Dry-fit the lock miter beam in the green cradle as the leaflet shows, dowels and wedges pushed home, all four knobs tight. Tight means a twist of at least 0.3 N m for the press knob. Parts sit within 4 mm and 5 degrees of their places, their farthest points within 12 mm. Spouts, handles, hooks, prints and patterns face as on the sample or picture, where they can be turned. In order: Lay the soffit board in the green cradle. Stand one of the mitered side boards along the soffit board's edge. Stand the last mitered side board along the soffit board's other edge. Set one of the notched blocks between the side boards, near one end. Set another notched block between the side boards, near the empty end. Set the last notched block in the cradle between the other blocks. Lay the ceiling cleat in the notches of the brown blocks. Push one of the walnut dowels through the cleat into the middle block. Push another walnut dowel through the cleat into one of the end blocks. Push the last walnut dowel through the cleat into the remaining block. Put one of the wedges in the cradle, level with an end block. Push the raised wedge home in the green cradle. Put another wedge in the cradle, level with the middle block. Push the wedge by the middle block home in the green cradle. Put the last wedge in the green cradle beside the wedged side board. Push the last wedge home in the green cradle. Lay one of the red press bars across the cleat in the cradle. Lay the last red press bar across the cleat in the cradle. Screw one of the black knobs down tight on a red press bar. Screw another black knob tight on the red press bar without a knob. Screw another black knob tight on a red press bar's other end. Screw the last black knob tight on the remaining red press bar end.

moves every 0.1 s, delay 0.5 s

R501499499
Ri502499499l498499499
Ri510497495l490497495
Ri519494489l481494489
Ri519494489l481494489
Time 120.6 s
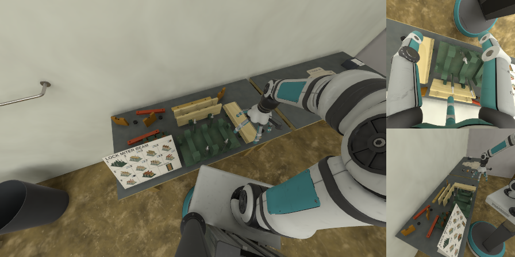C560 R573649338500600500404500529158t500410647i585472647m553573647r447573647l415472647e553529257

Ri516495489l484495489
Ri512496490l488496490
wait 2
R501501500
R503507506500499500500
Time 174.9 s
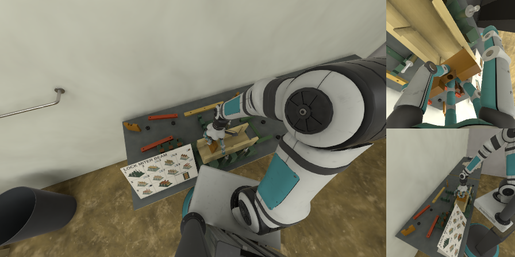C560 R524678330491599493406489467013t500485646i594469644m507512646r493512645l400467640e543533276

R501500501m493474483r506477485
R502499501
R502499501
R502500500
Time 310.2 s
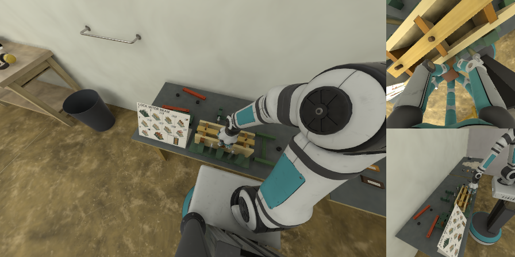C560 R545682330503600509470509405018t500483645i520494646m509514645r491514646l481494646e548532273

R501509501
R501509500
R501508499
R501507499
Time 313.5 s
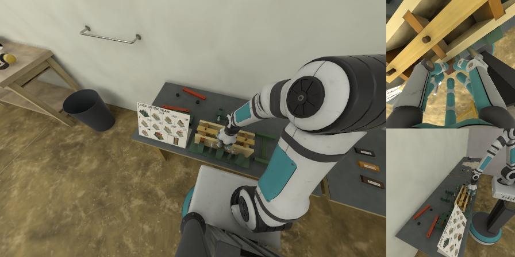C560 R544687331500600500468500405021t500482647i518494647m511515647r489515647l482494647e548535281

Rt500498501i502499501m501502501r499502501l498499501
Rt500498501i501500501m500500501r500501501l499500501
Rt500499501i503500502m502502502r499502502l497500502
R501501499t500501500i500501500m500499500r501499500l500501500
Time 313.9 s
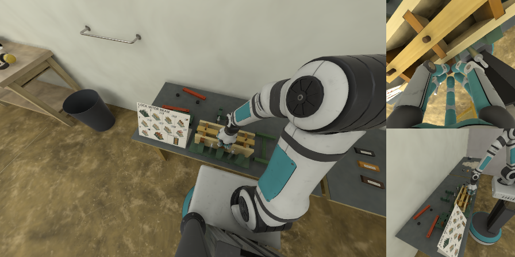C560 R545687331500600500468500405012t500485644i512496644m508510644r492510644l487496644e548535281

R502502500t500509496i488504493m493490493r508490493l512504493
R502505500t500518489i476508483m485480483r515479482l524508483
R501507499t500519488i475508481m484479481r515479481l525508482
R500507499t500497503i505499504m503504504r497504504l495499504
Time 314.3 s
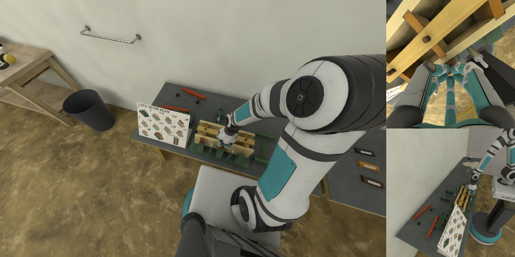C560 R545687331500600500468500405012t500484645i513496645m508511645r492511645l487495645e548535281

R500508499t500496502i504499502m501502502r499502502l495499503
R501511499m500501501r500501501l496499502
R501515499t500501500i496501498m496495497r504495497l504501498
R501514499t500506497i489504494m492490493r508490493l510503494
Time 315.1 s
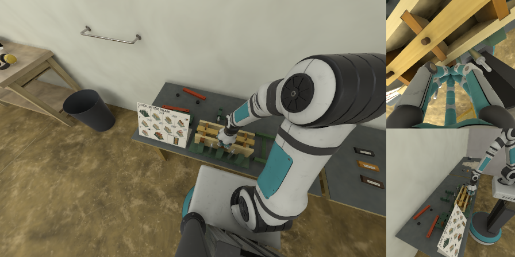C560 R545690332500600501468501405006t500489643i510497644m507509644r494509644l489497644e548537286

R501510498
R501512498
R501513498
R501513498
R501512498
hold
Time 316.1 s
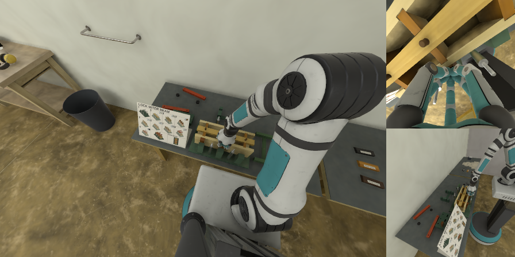C560 R545693332500600501468501405002t500491642i508497643m505508643r495507643l491497643e547538288

R501497498t500506496i487504492m492488491r508489491l512504492
R501489498t500506497i489503493m493490492r507490492l511503493
R501479499t500495503i505498503m503504503r497504503l495498503
R501468499
R501474498l496499503
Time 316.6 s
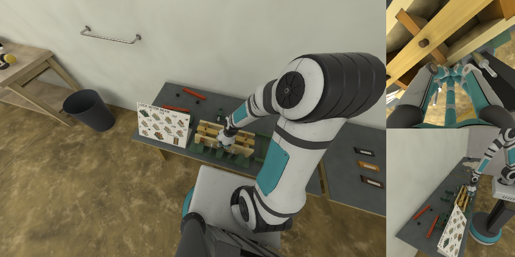C560 R545693332500600501468501405003t500491643i508498643m505508644r495507644l491497643e547538288

hold
R500499499
hold
hold
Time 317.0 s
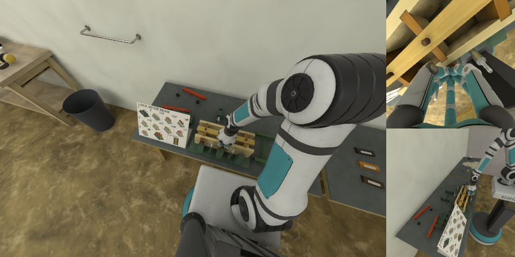C560 R545687332500600500468500405007t500488645i511496645m507509645r493509645l489496644e548534279

R501495499
R501474499
R501454499
R501457498
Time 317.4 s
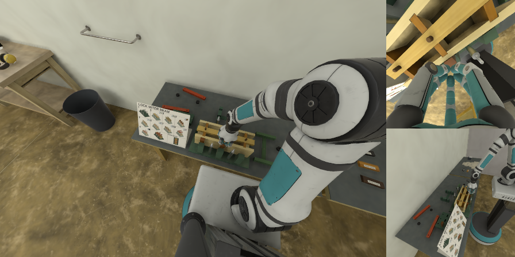C560 R545682332500600500468500405012t500486646i513496646m508511647r492511646l486495647e548533277

R501474498
R501490500
hold
R501500500
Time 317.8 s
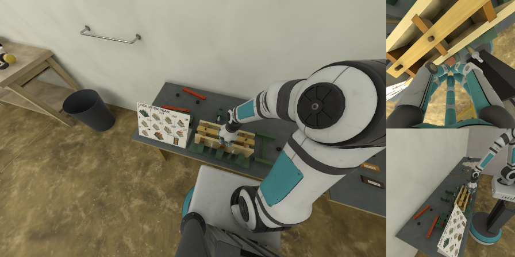C560 R545675332500600500468500405012t500486646i513495646m508511647r492511647l486495647e549530266

hold
hold
B502505500
B506513500
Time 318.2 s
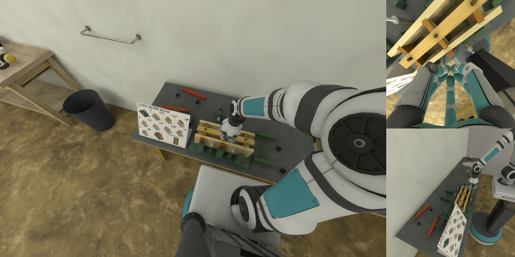C560 R545665332500600500468500405012t500486646i513495646m508511647r492511647l486495647e549529261

B510523500
B514532500
B518541500
B521548500
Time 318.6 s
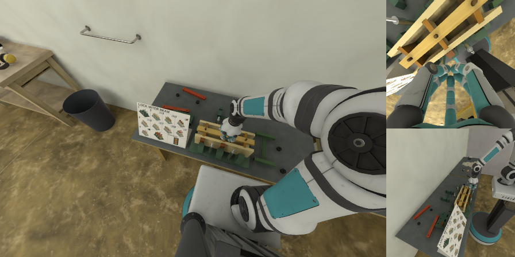C560 R545665332500600500468500405012t500486646i513495646m508511647r492511647l486495647e549529262

B524554500
B526558500
B527561500
B527563500
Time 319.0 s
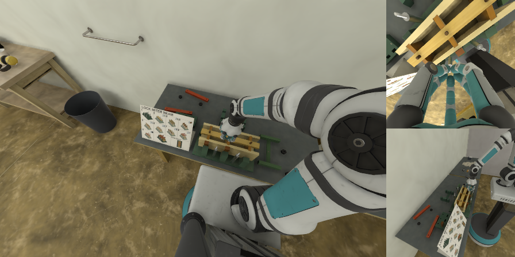C560 R544665332500600500468500405012t500486646i513495646m508511647r492511647l486495647e548529262

B528563501
B527562501
B526559500
B524555500
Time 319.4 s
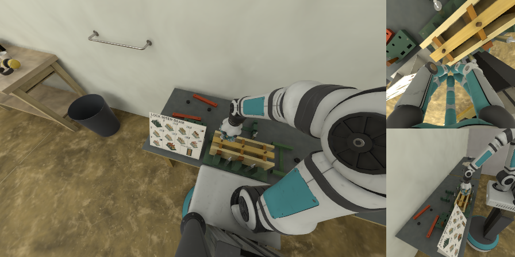C560 R545665332500600500468500405012t500486646i513495646m508511647r492511647l486495647e549529261

B522550500
B519543500
B516535500
B512527500
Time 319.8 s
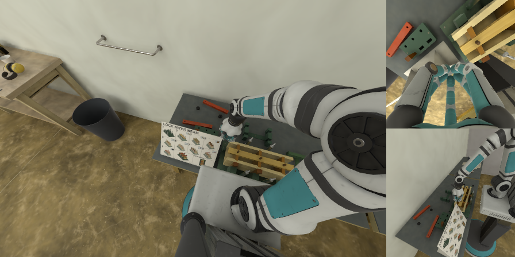C560 R545665332500600500468500405012t500486646i513495646m508511647r492511647l486495647e552529259

B508518500
B503508500
hold
hold
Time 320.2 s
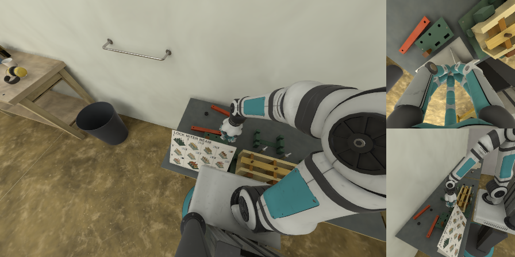C560 R545665331500600500468500405012t500486646i513495646m508511647r492511647l486495647e550529260

hold
hold
hold
hold
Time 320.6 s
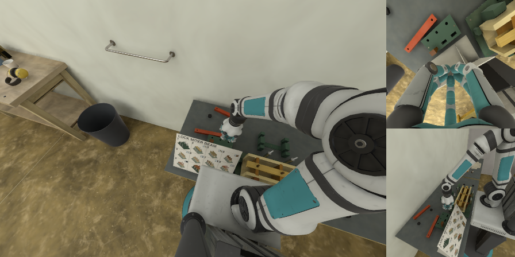C560 R545665331500600500468500405012t500486646i513495646m508511647r492511647l486495647e550529260

hold
R497506502t500499500i502500500m501501500r499502500l499500500
R493514507t500495500i505499500m503504500r497504500l496499500
R488523512t500492500i508498500m505507500r495507500l492498500
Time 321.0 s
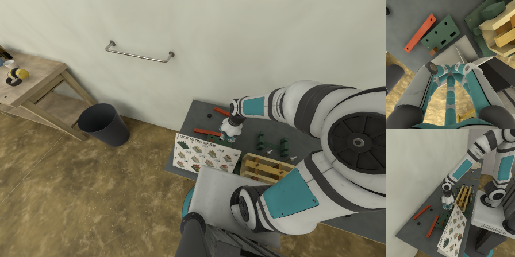C560 R545665332500600500468500405012t500486646i513495646m508511647r492511647l486495647e549529261

R484530516t500490500i510497500m506509500r493509500l490497500
R482537518500499500500t500489500i511496500m507510500r493510500l488496500
R481541519t500490500i511496500m507509500r493509500l489496500
R482543519t500493500
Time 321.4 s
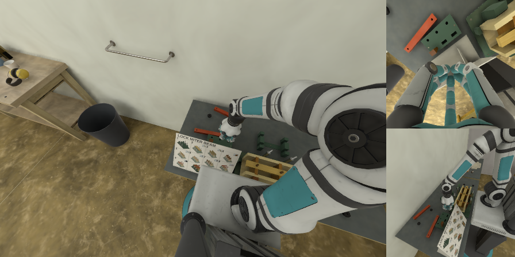C560 R543668333500600500468500405015t500484646i515495646m509512646r491512646l486495647e548530266

R483543517501499501500
R487539512
R492534507
R497525503
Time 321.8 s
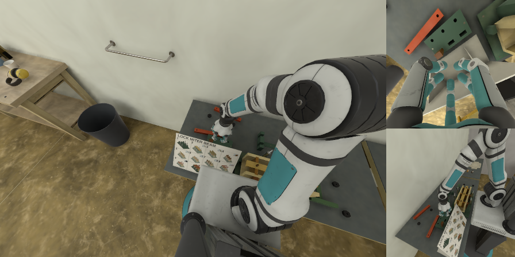C560 R535684341501600499469499405039t500472646i526492646m516522646r484522646l474492646e544537284

R499516500
R500507499
hold
hold
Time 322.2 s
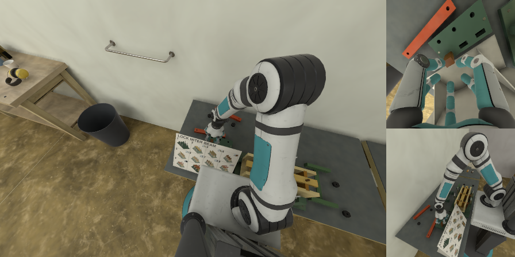C560 R529703347500600499470499405048t500468646i530490646m519526646r481526646l470490646e539548301

hold
R501505499
R501512498
R501513498
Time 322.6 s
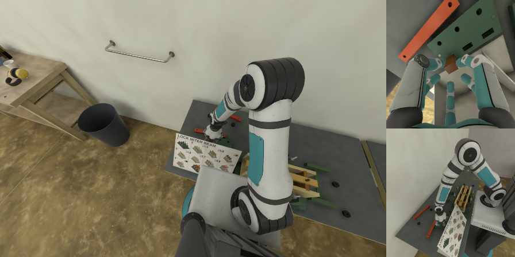C560 R529706347500600500470500405048t500468646i531490646m519526646r481526646l470490646e538551304

R501511499
R501509499
R501507499
hold
R500500499
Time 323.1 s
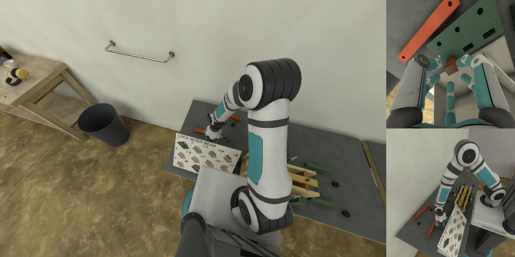C560 R529709347500600500470500405048t500468646i531490646m519526646r481526646l470490646e538554307

hold
hold
Rt500501500m499499500r501499500l501500500
Rt500505500i496501500m497496500r503496500l505502500
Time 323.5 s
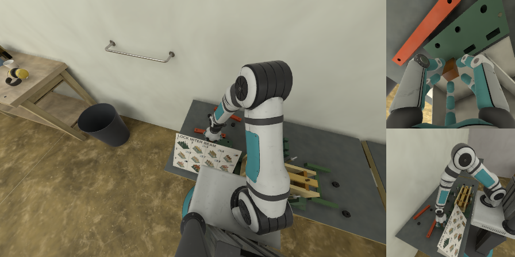C560 R529713347500600500470500405048t500468646i531490646m519526646r481526646l470490646e537556309

Rt500508500i493502500m495494500r505494500l508503500
Rt500511500i490503500m494492500r506492500l510503500
Rt500510500i490504500m493491500r506492500l510503500
Rt500505500i494502500m497496500r503496500l505502500
Rt500503500i499501500m497496500r503496500l502501500
Rt500505497i492503495m495493495r505493495l509503495
R501500499t500513492i481506488m488484488r512484488l520507487
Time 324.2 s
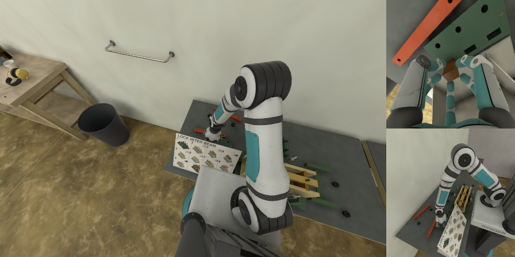C560 R529713347500600500470500405035t500476647i525492646m515521647r485521647l476492647e537556309

Rt500519488i473509482m484478482r516478482l528509481
R501498499t500519488i473509482m486478483r514478483l528509481
R501491498t500519488i472508481m487477483r513477483l529508480
R501483498r512478483
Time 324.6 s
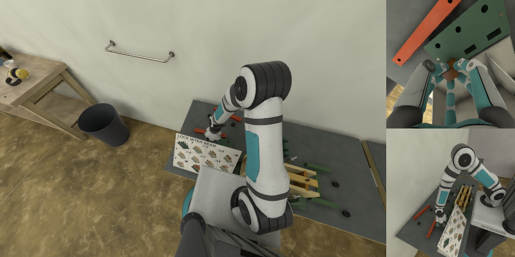C560 R529713347500600500470500405025t500481647i522493647m512517647r488517647l479493647e537556309

R501475499i472508481m488477483
R501469499500501500500r511478484
R504461497500505500500
R510455494500509500500m490477484r510477484
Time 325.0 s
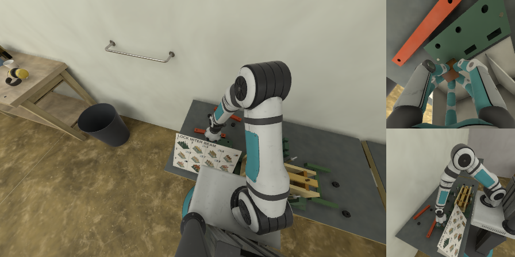C560 R529713347500600500470500405018t500483645i520494645m508515644r492515644l481494646e537555308

R519454490499517500500
R527457486499524501500
R534464482499528501500
R539471479499530500500t500520487i471508481m490477484r509477484l529508479
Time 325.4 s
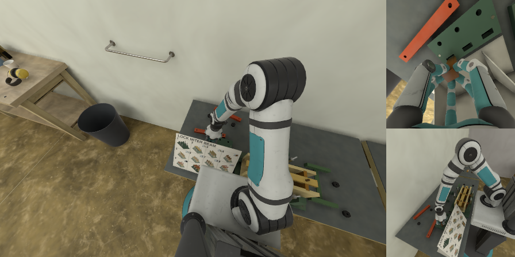C560 R530699347500600500467500406018t500483645i520494645m508515644r492515644l481494646e540546299

R542478477499530500500
R544483477499530500500
R546487476499530500500i471508480m491477484r508477484
R547489475499530500500
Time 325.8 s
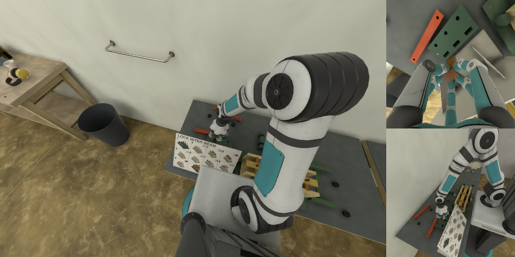C560 R538683343499600500444499417018t500483645i520494645m508514644r492514644l481494646e547536282

R547491474499530500500
R547492474499530500500t500521486m492477484r508477485l530508479
R546493473500530500500
R546493472500530500500
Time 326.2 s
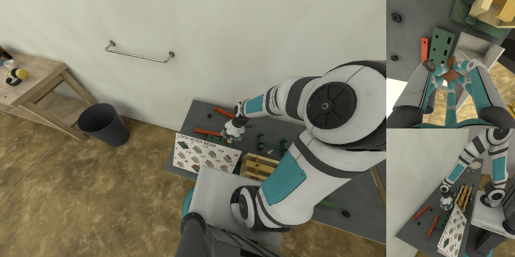C560 R558674332498600500411498455018t500483645i520494645m508514644r492514644l481494645e553531270

R545492471500530500500m493477485r507477485
R544492469499530500500
R543493468499530500500
R543493468500530500500
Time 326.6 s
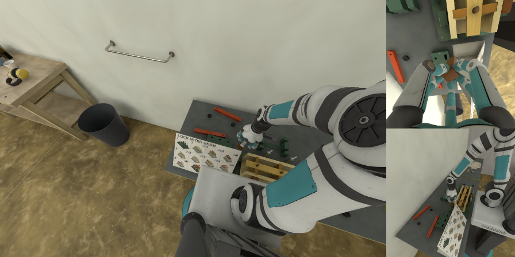C560 R575670323496600500400496492018t500483645i520494645m509514644r492514644l481494645e556529261

R542493467500530500500m494477485r506477486
R542492466500530500500
R541492465499531500500
R540493464499531500500
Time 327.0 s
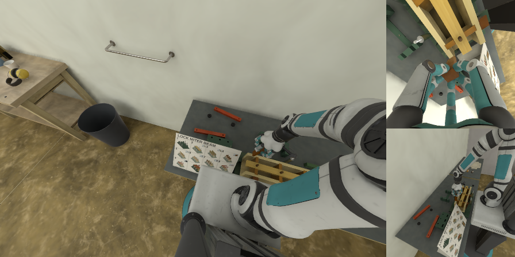C560 R594667311496600502407495536018t500483645i520493645m509514644r492514644l481494645e556529254

R539493463500530499500i470509479m495477486r505477486l530509478
R538494462500530499500
R538495462500530500500
R538497462500530500500
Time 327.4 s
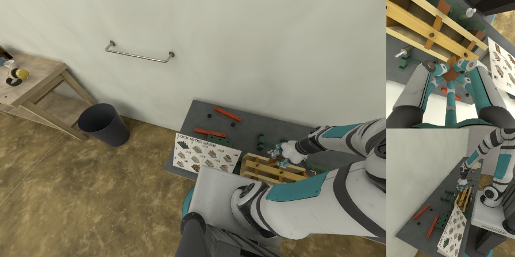C560 R611664297496600505432494573018t500483645i520493645m509514644r491514644l481494645e557528252

R538501462500530499500m496476486r504477486
R537506462499529499500
R534516465499526500500
R530526470500521500500
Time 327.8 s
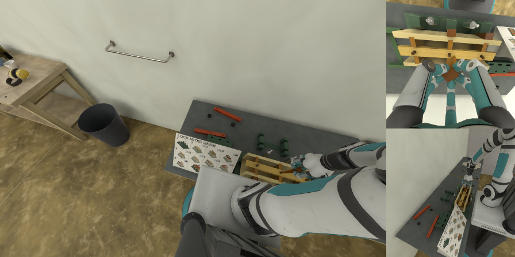C560 R627661281498600507471493595018t500483645i520494645m509514644r491514644l481494645e560529250

R520536480500513499500r503477487
R510540490
R503533497499501499500t500521485m497477486r502477487
R500522500
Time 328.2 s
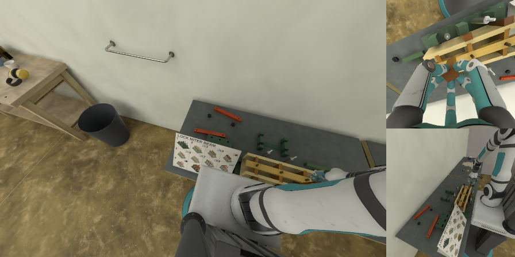C560 R644664263501600508518492598018t500483645i520493645m509514644r491514644l481494645e571531250

R499510501
R499503500
Rt500522485m498477487l531509477
hold
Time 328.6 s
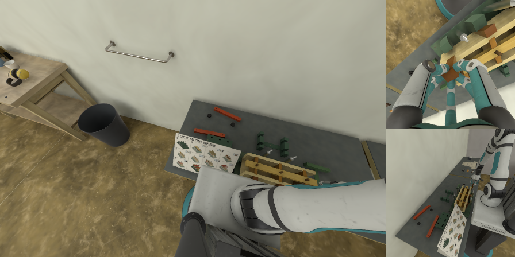C560 R649677258502600508529492595018t500483645i520493645m509514644r491514644l481494645e586536249

hold
Rt500522486i469509478r501477488
R498499501
hold
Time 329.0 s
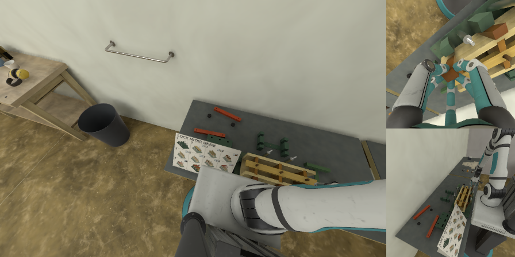C560 R650681258503600507530492595018t500482645i520493645m509514644r491514644l481494645e588537249

Rm499477488
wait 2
R499503501498501501500
R500507502496501502500t500522485m500477488r500477488l531508477
R500510502
